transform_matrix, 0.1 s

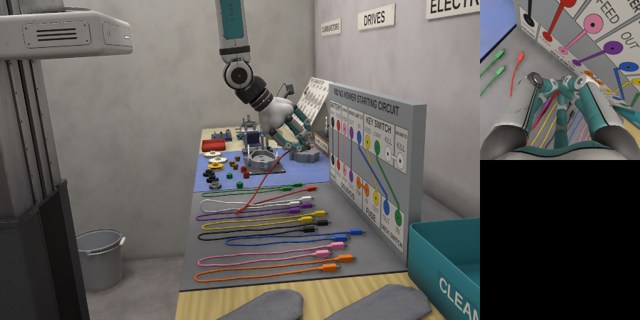R 594 116 171, 65 4 -76, -16 -97 -19, 5, tips 0 -10 142, 7 -3 141, 5 7 141, -4 12 143, -11 -8 143. Base. Camera 375 -941 416, 5 97 -25, 100 -6 -6
matrix: 0.742 -0.161 0.651 0.594 -0.248 -0.968 0.043 0.116 0.623 -0.194 -0.758 0.171; gripper: 0.005; thumb: 0.000 -0.010 0.142; index: 0.007 -0.003 0.141; middle: 0.005 0.007 0.141; ring: -0.004 0.012 0.143; little: -0.011 -0.008 0.143
base: 0.000 0.000 0.000

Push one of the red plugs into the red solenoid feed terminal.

matrix: 0.718 -0.208 0.664 0.623 -0.288 -0.958 0.011 0.151 0.634 -0.199 -0.747 0.147; thumb: 0.000 0.003 0.133; index: -0.012 0.004 0.125; middle: -0.007 -0.010 0.125; ring: 0.007 -0.012 0.124; little: 0.013 0.007 0.123
